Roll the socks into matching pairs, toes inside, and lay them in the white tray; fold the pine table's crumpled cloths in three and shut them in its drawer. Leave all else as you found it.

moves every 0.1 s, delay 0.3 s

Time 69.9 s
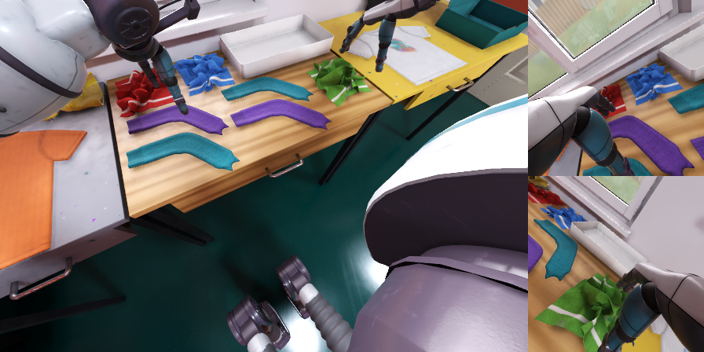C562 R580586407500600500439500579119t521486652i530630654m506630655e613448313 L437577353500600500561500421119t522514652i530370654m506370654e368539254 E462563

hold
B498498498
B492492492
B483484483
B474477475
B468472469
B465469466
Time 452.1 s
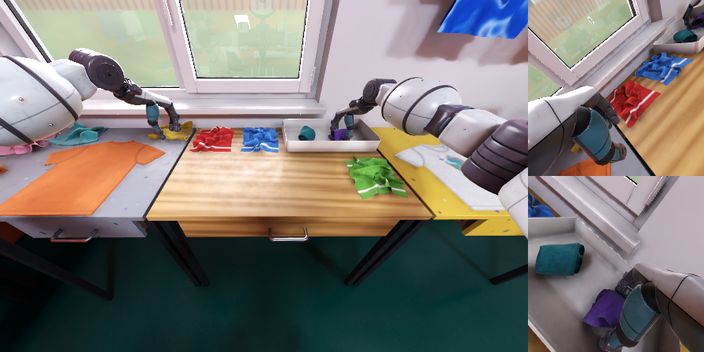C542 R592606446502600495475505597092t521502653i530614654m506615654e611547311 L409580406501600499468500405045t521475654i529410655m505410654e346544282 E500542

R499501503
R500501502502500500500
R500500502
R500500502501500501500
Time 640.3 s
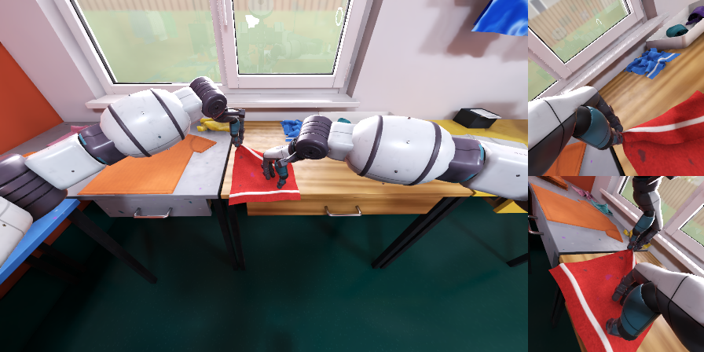C542 R507610369499600501443499582038t521528653i530587655m505587655e628552298 L473596413501600506475506403000t521451654i530433656m505439655e379562309 E500542

L500511508
L500510505
L500507504
hold
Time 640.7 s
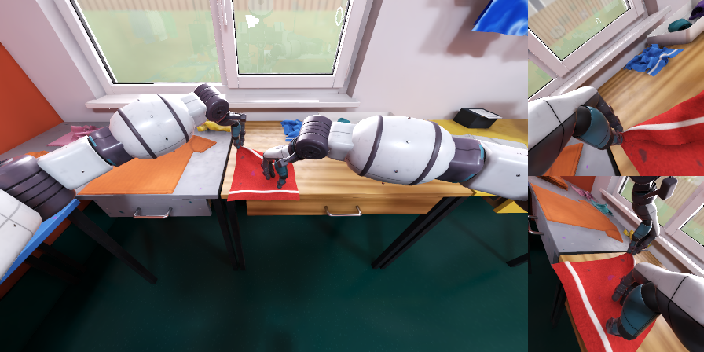C542 R507610369499600501443499582038t521529653i530587655m505587655e628552298 L473602417501600506475506403000t521451654i530433656m505439655e381563310 E500542

hold
L500500500
hold
L500500500
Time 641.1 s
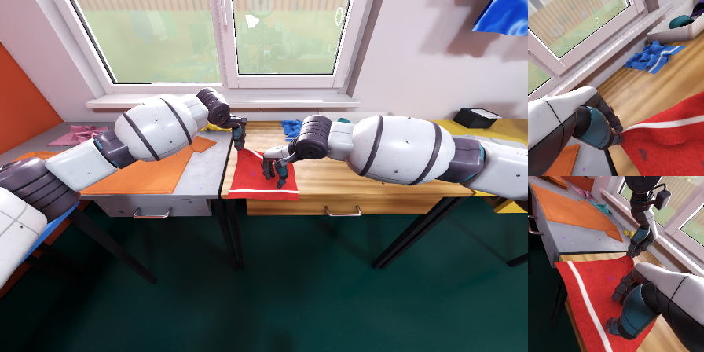C542 R507610369499600501443499582037t521529653i530587655m505587655e628552298 L473604419501600506475507403000t521451654i530433655m505439655e381564310 E500542

L500496498
L500492494499500500500
L500488491498500500500
Rt500500499 L499487488497500501500
L500487485497500501500
L500488482496500501500
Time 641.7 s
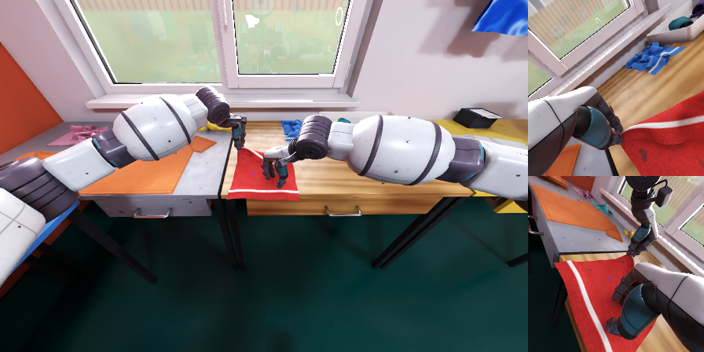C542 R507610369499600501443499582037t521529653i530587655m505587655e628552298 L473602417501600506475506403000t521451654i530433655m505439655e380563310 E500542

L500489479494500501500e494489499
R500501500 L500491478493500502500
Rt500500501 L500496478493500502500
L500500478492500502500
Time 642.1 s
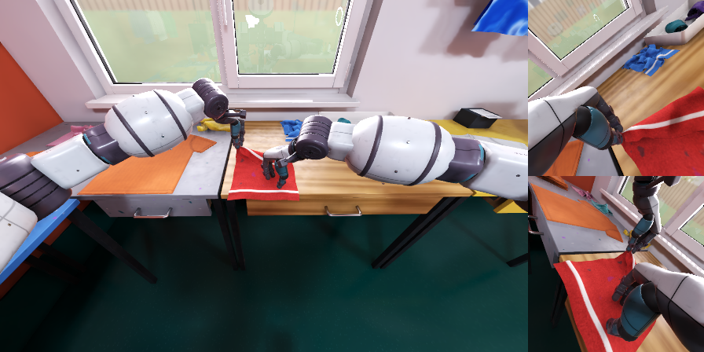C542 R507610369499600501443499582038t521529653i530587655m505587655e628552298 L473596410500600501475501403000t521451654i530433655m505439655e378560309 E500542

L500504478492500502500
L500506479492500502500
L500509480492500501500
L500511482492500501500
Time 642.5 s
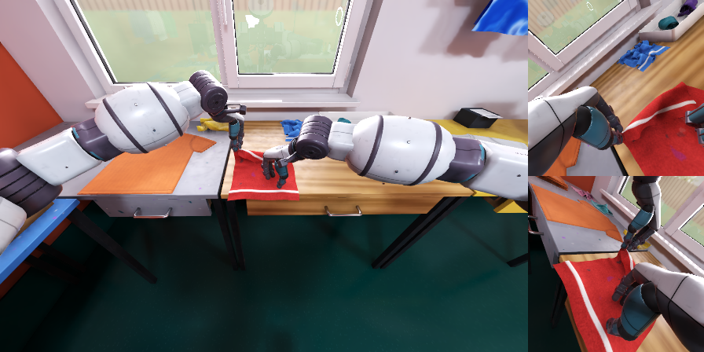C542 R507610369499600501443498582038t521529653i530587655m505587655e628552298 L472595401498600492475492403000t521451654i530433655m505439655e377558309 E500542

L500514485493500502500e500500500
L500514488494500502500
L500512491495500501500
L500509494496500501500
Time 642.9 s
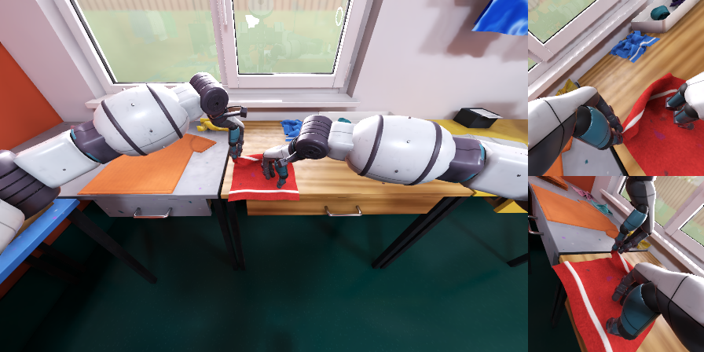C542 R507610369499600501443499582037t521529653i530587655m505587655e628552298 L472598392496598482476481405000t521451654i530433655m505439655e376559308 E500542

L500505498
Rt501499500
hold
hold
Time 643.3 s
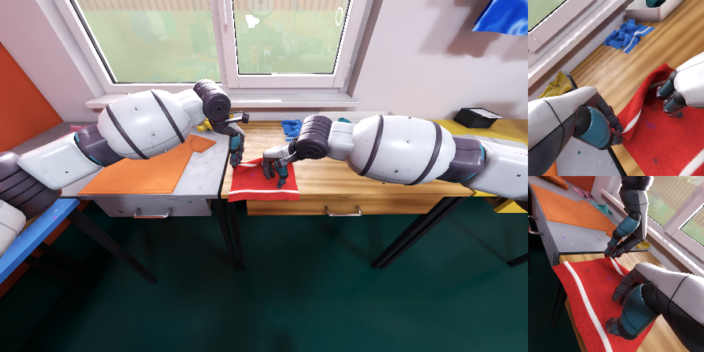C542 R507610369499600501443499582038t521529653i530587655m505587655e628552298 L472603387493596475476474406000t521451654i530433655m505439655e377559308 E500542

R500502500
Rt500499500
Lt501486496i499509497m501503498
L500501500t500499499i500498500m500491501
Rt500498500 L500502500t500520500i500481501m500478501
Lt500530500i500469500m500467500
Lt500531499i500475499
L500500500501500499500i500483498m501483498
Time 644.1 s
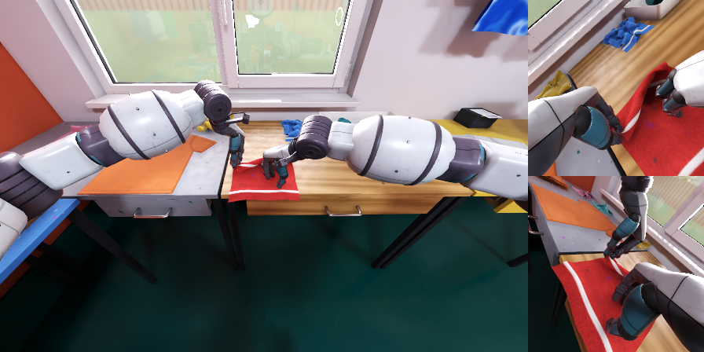C542 R507610369499600501443499582038t521529653i530587655m505587655e628552298 L472603387493596474476474407005t521454654i530428656m505430656e377560308 E500542

L500499499502500499500m501490499
L499497498503500499500
Rt500499501 L500496498504500499500m500497500
hold
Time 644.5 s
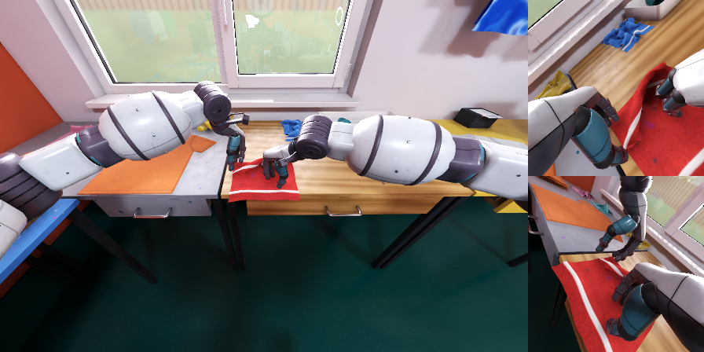C542 R507610369499600501443499582038t521529653i530587655m505587655e628552298 L472603387494597476476475406063t521484653i530400655m506402654e376560308 E500542

L500500500501500500500
L500500500
hold
R500500500t500496500i500502500m500501500 L500498499
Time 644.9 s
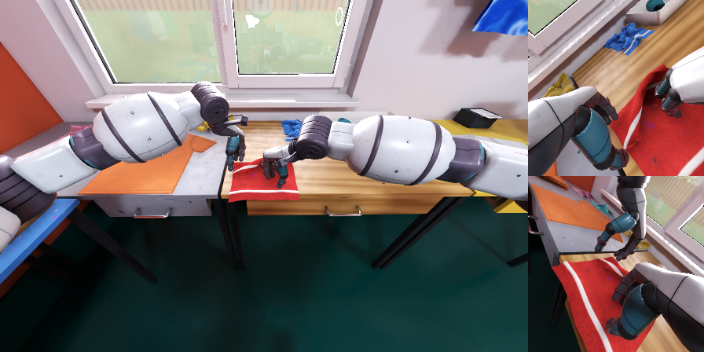C542 R507610369499600501443499582038t521529654i530587655m505587655e628552298 L472602387495598479476479405066t521485653i530399654m506399654e374560306 E500542

R501495500t501492500i500505500m500505500 L501492497503500499500
R501488499502501501500t501488500i500508500m500508500 L501485494507500498500
R502481497503503501500t500490500i500510500m500510500 L501479489511500498500
R504479495504504502500t499492500i500509500m500509500e508492494 L501479483513500497500
R506481492506505504500t499496500 L503488476515500496500e477501480
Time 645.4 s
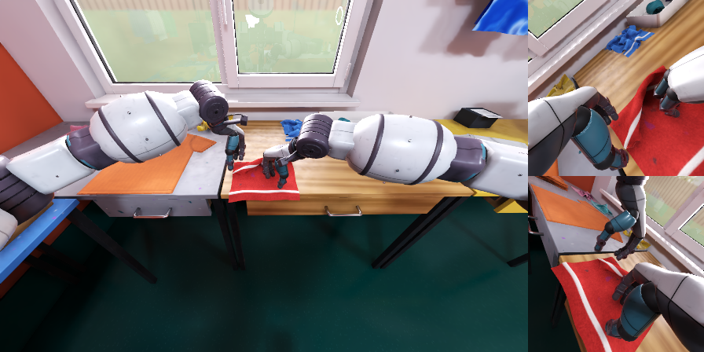C542 R507608368499600502444498583050t522522654i530592655m505592655e629551297 L472599385496599484476483404066t521485653i530399654m506399654e372559305 E500542

R508485489508507505500 L504497471517499496500
R509490484511509506500 L505501467518498496500
R510493482513511507500 L505502464518498496500
R509497480514511507500 L505502464517498496500
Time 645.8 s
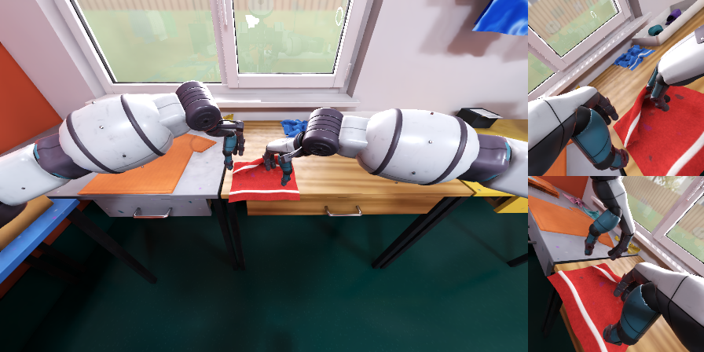C542 R509601366495599509449490585065t521515654i530600655m505600655e632549295 L473594379500600502476502403066t521485653i530399654m506399654e366559300 E500542

R508500479514511506500 L506504464516498497500e487514480
R507505476514511505500 L506509463516498497500
R507510474515512504500e504527486 L506513462516498497500
R506514473515512503500e502532488 L506519464515499498500
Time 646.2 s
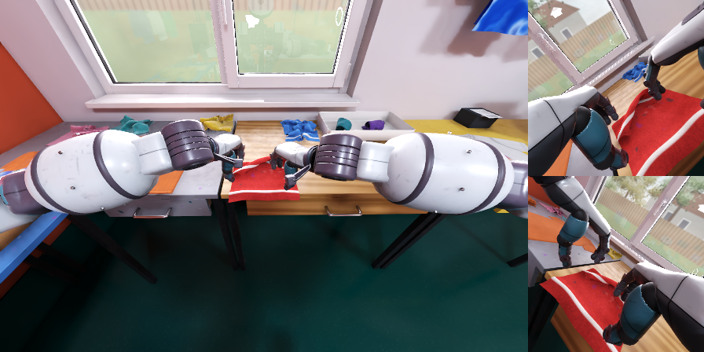C542 R512598360488595529464469588066t521515654i530601655m505601655e639555286 L475594365506596528480529406066t521485653i530399654m506399654e357566290 E500542

R505517475515510503500e499534488 L505523469516499498500
R504521482516507503500e498535486 L503527478516499498500
R503523490517504503500e498532485 L502527487516499497500
R502526496516502502500e498530485 L500528495516499498500
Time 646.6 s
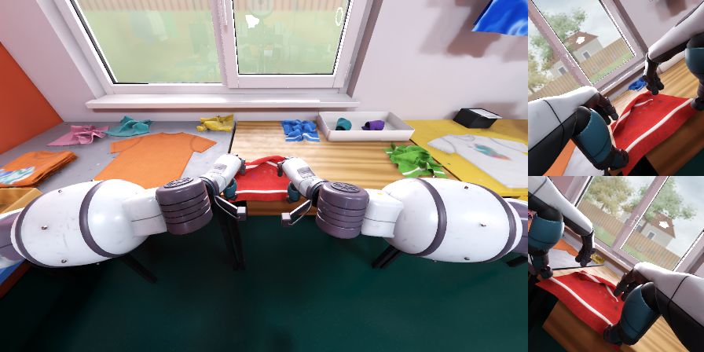C542 R515602349489585552483447583066t521515654i530601655m505601655e642570278 L478600350510585552484553417066t521485653i530399654m506399654e353578279 E500542

R501527499514501502500e498527486 L499529499514500498500
R500524501511500502500e497521488 L499525502511500499500
R500519501508500501500e497515492 L499518503508500499500
R500511501505500500500 L500510502505500499500
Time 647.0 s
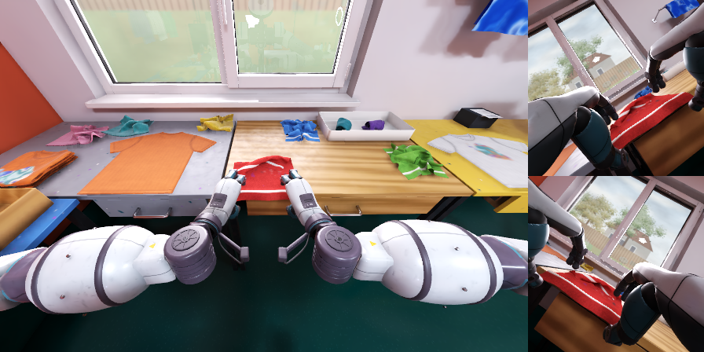C542 R516610347488570570488429569066t521515654i530601655m505601655e641582272 L478610347513570570488571431066t521485653i530399654m506399654e352589270 E500542

hold
hold
R501501501 L499501501
R501502506 L499502505
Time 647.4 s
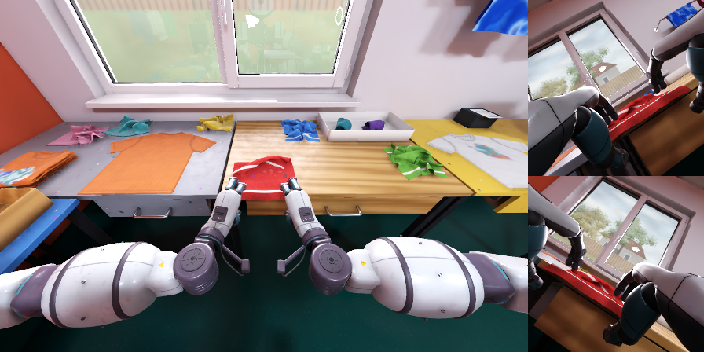C542 R516615348487564576489423563066t521515654i530601655m505601655e640586270 L478614348514564575489577437066t521485653i530399654m506399654e353593267 E500542

R502502511 L498502510
R502503513 L498502513
R502503513 L498502514
R502503513 L498503513
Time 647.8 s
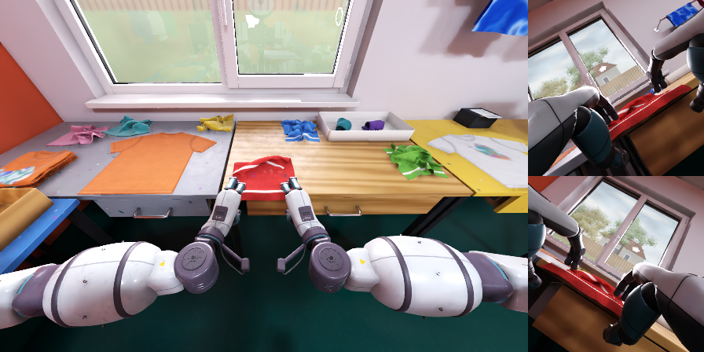C542 R517616350487564576489423563066t521515654i530601655m505601655e640586270 L478615350514565575489576436066t521485653i530399654m506399654e353593267 E500542

R502502512e499496504 L498503512e501496505
R502501508 L499502507e500496504
L500501503e500499502
hold
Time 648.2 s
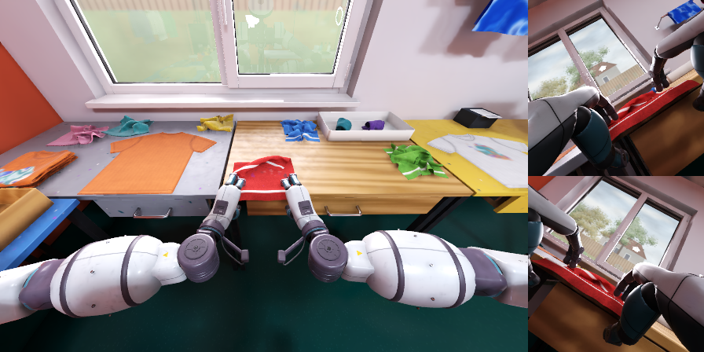C542 R517617355488564576489423563066t521515654i530601655m505601655e640585271 L477616355514564575489576436066t521485653i530399654m506399654e353592269 E500542

hold
Rt500504500i500498500m500498500 L500499499t500497500i500502500m500502500
R500499499t500507500i500495500m500495500 L500498499t500494500i500505500m500505500
R500499498m500495500 L499498499i500505500
R500498498i500495500m500495500 L499498499t500496500i500505500m500505500
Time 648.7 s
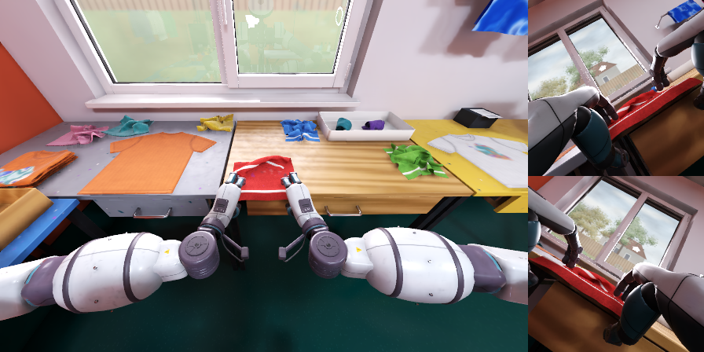C542 R518617356487564576489423563066t521515654i530601655m505601655e640585272 L477616356514565575489576436066t521485653i530399654m506399654e354592269 E500542

R500498498t500504500i500495500m500495500 L500498498t500496500i500505500m500505500
R501498499i500495500m500495500 L500498498i500505500m500505500
R501498499t500504500i500495500m500495500 L499498499t500496500i500505500m500505500
R500498498t500505500i500495500m500495500 L499498499t500496500i500504500m500505500
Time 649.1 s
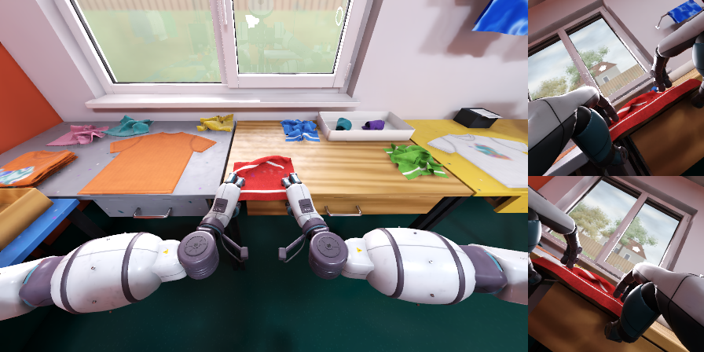C542 R518616355487564576489423563053t521521654i530595655m505595655e640584271 L477615356514565575489576436054t521479653i530405654m506405654e353591269 E500542

R500498498t500505500i500495500m500495500 L500498498t500496500i500504500m500505500
R500498498t500505500i500495500m500495500 L500498498t500496500i500504500m500505500
R501497498t500505500i500495500m500495500 L500497498t500496500i500504500m500505500
R500497498t500505500i500495500m500495500 L500497498t500496500i500504500m500505500
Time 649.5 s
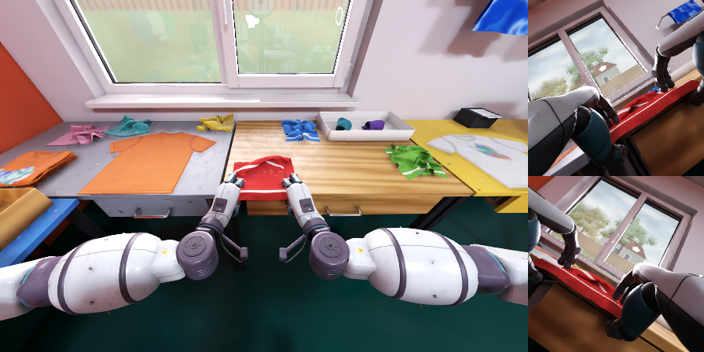C542 R518615355487564576489423563044t521525654i530589655m505589655e640584271 L476614355514565575489576436045t521476653i530411654m506410654e353591269 E500542

R500497498t500506500i500495500m500495500 L500497498t500496500i500504500m500505500
R500498498t500506500i500495500m500494500 L500498498t500496500i500504500m500505500
R500498498t500506500i500495500m500494500 L499498498t500496500i500504500m500505500
R500498498t500506500i500495500m500494500 L499498498t500495500i500504500m500505500
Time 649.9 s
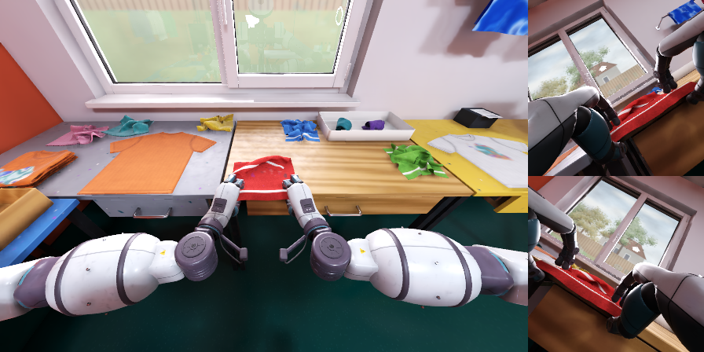C542 R518614354488564576489423563030t522532654i530582655m506582655e641584271 L476613354514565575489576436033t522470653i530416654m506417654e353591268 E500542

R500498498t500506500i500495500m500494500 L500498498t500495500i500504500m500505500
R501498498t500506500i500495500m500494500 L500498497t500495500i500504500m500505500
R501498497t500506500i500494500m500494500 L500498497t500495500i500505500m500505500
R501498497t500506500i500494500m500494500 L500498497t500495500i500505500m500505500
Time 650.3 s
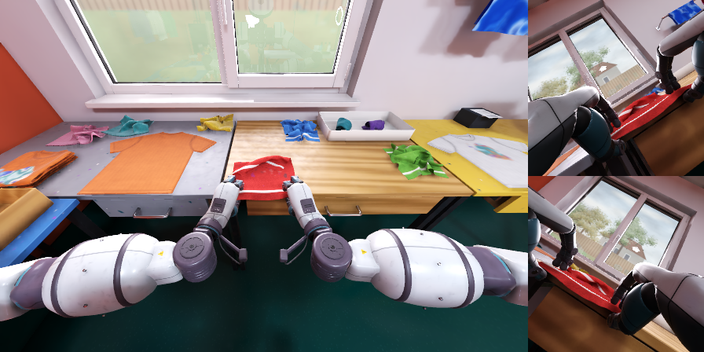C542 R518613353487564576489423563016t522539654i530576655m506575655e641584270 L476612353514565575489576436023t522465653i530421654m506424654e352590268 E500542

R500498497t500506499i500494499m500494499 L500498498t499495500i500505500m500505500
Rt499506499i500494499m500494499 L500499498t499495500i500505500m500505500
R500499499t499506500i500494500m500494500 L500499498t500495500i500505500m500505500
R500500499 Lt500495500i500505500m500505500
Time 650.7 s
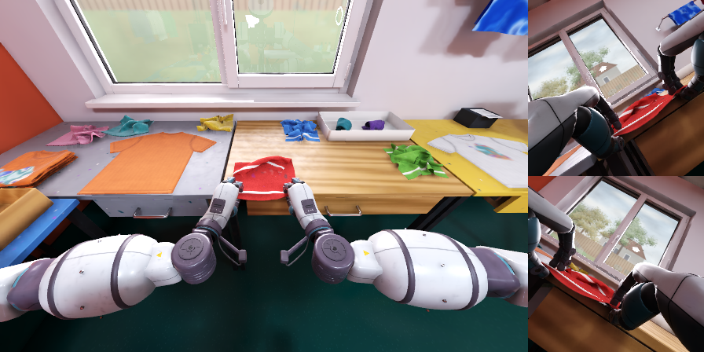C542 R518612352488564576489423563002t522546654i530569655m505567655e642583270 L476611352514565575489576436011t522459653i530427655m506430655e352590268 E500542

Rt500502499i500493499m501498499 Lt500495500i500505500m500505500
Rt501510497m501496498 Lt500495500i500506500m500505500
Rt501514496i500492497m501494497 Lt500493499i500507499
Rt501518495i499491496m500493497 Lt500492499m500503499
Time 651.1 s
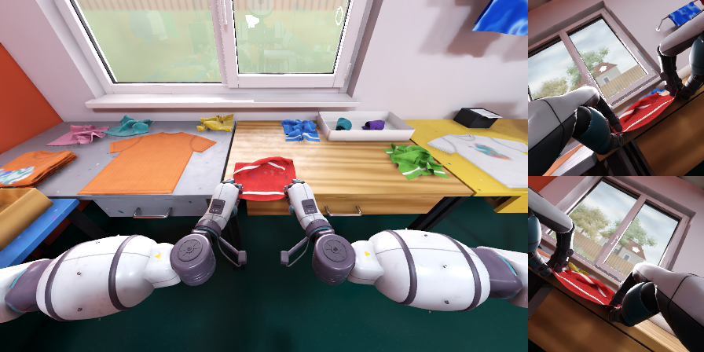C542 R518612351487564576489423563000t521546655i530567656m505565656e642583270 L476611351514564575489576436000t521454654i530432655m506436655e352590268 E500542

Lt500495498
Lt501491498i499508498m500504498
Lt501488496i499510496m500505497
Lt501486496i499511496m500506497
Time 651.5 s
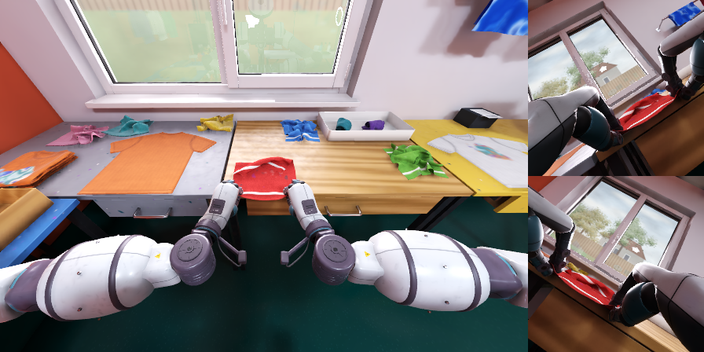C542 R518612351487564576489423563000t521548655i530567656m505564656e642583270 L476611352514564575489577437000t521452655i530434656m506437656e352590268 E500542

hold
hold
hold
hold
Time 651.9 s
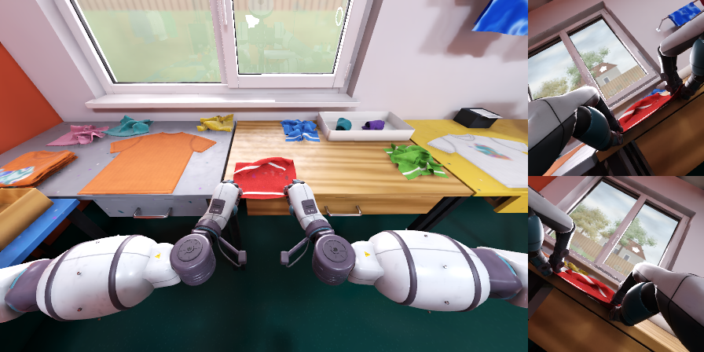C542 R518612351487564576489423563000t521548655i530567656m505564656e642583270 L476611352514564575489577437000t521453655i530437655m505438655e352590268 E500542

R500496500499500500500e501494503 L499497500498500501500
R500490500497500500500 L500492499497500501500
R500484499496500500500 L500485499496500501500e498488507
R500479499495500499500m501496498 L500479499495500501500e498485510
R500474499493500499500 L500473500493500501500e499483512
R500472499492500498500 L500472500492500501500e500482513
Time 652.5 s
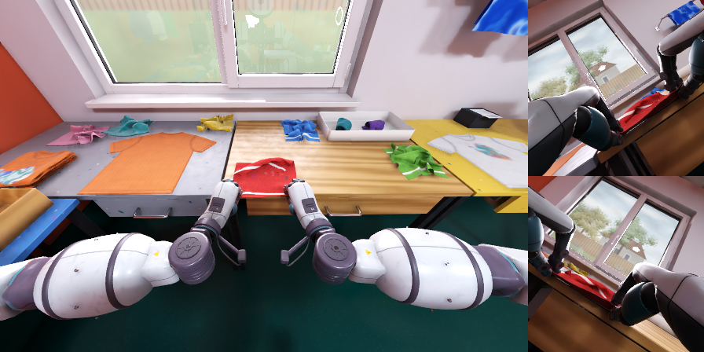C542 R518610351487566574489425565000t522548655i530567656m505562655e642581271 L476609351513567573488575435000t521453655i530438655m505439655e351588269 E500542

R499473499492500498500 L500473499492500501500e500481513
R500476499492500499500 L500476499492500501500e501483513
R500481499494500499500 L500481499494500501500e502485511
R500486500495500499500 L501486500495500501500
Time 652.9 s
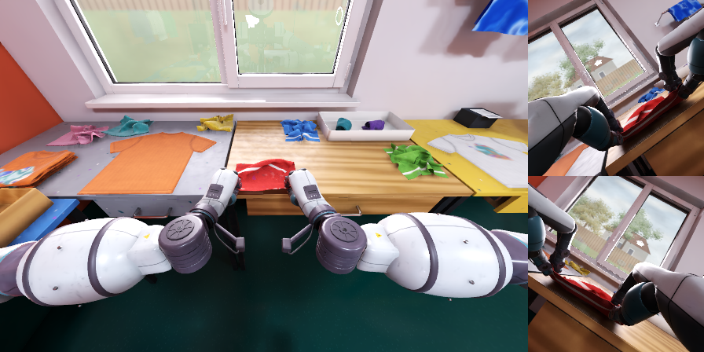C542 R518599350489573567487432572000t522548655i530567656m506562655e643573275 L476598351512573567487568428000t521453655i530438655m505439655e351581274 E500542

R499492500 L500493500
L500498500
R500500500
hold
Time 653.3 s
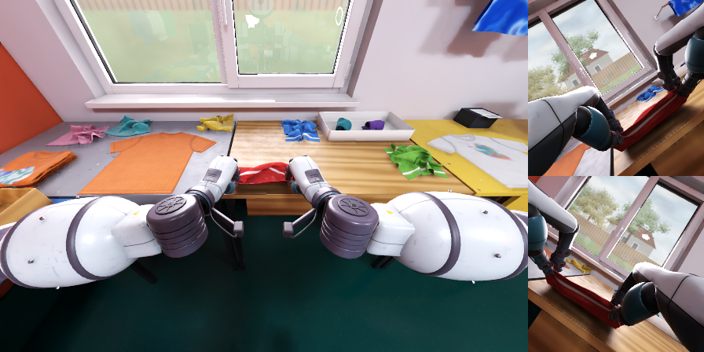C542 R518593350490579561487438578000t522548655i530567656m506562655e643568277 L476592350511579560486561422000t521453655i530438655m505439655e351576278 E500542

hold
hold
R500492500498500500500 L500492500498500500500
R500482500496500499500 L500482500496500500500
R500470501494500499500e498477511 L500470501494500501500
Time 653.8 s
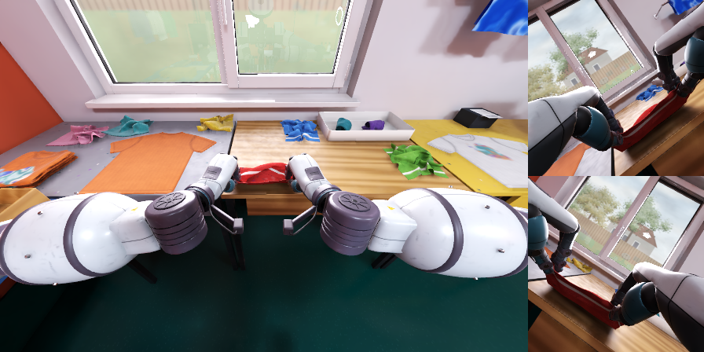C542 R518592350490579561487438578000t522548655i530567656m506562655e643568277 L476591350511579560486561422000t521453655i530438655m505439655e351576278 E500542

R500463501492500499500e498470513 L500463501492499502500
R500455501490500498500e496465515 L500454501490500502500e506467522
R500451500490500498500e495463515 L501450501489500501500e507463522
R500449500490500498500e494462514 L500448501490500501500e508463521
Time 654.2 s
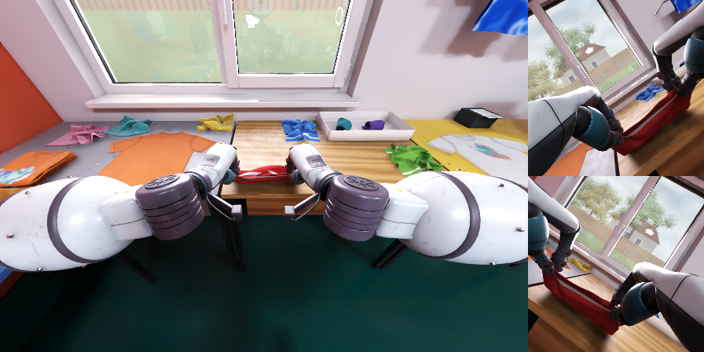C542 R518581350491584554486445582000t522548655i530567656m506562655e643559281 L476581350509584554485554417000t521453655i530438655m505439655e353569283 E500542

R500449500490500498500e493463514 L500449500490500502500e510464520
R499449500490500499500e491464513 L500449500490500502500e512465520
R500450501491500499500e491466512 L500450500491500501500e513466517
R500454500492500498500e490470510 L501454500492500501500e511470516
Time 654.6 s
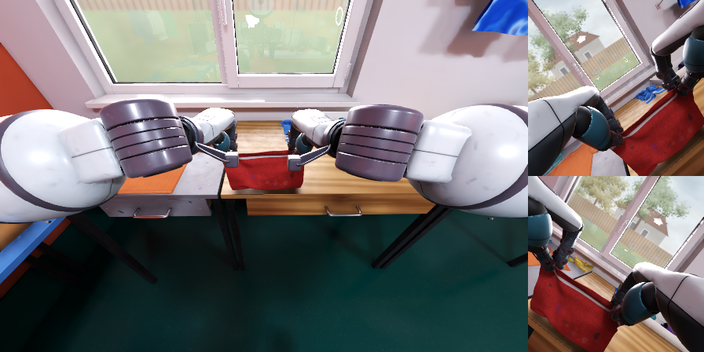C542 R518564349493590543485456589000t522548655i530567656m506562655e641548285 L476563350508590542484543411000t521453655i530438655m505439655e355558289 E500542

R500459499493500499500e490473509 L500459500493500501500e512472513
R500468499495500499500 L500468500495500501500
R500477500496500499500 L500477500497500501500
R500488501 L500488500
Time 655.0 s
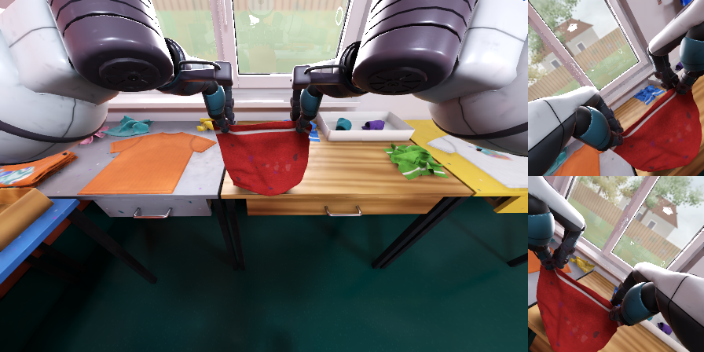C542 R518542349495595531484469594000t522548655i530567656m506562655e637532291 L476541349506595530483530406000t521453654i530438655m505439655e361541298 E500542

hold
hold
R500500500
hold
